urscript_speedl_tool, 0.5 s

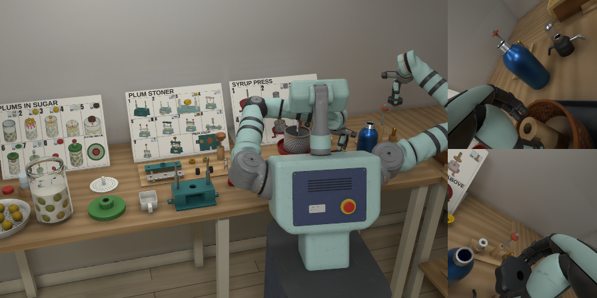R 660 707 1685, 0 100 -1, 25 1 97, 46, tips 13 9 105, 18 68 105, 3 68 106. L 456 890 1611, 0 100 -1, -50 0 -87, 40, tips 12 -13 105, 18 -66 106, 3 -66 105. Base. Camera 1011, 0 48 88, 100 0 0

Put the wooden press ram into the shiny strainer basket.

speedl(in_tool([0.000, 0.000, 0.000, 0.00, 0.00, 0.00]), a=5) # right
rq_move(156) # right
set_thumb([0.000, 0.000, 0.000]) # right
set_index([0.000, 0.000, 0.000]) # right
set_middle([0.000, 0.000, 0.000]) # right
speedl(in_tool([0.000, 0.002, 0.039, 0.00, 0.00, 0.00]), a=5) # left
rq_move(189) # left
set_thumb([0.001, -0.013, 0.000]) # left
set_index([0.000, 0.020, 0.000]) # left
set_middle([0.000, 0.016, 0.000]) # left
set_base([0.000, 0.000, 0.000])
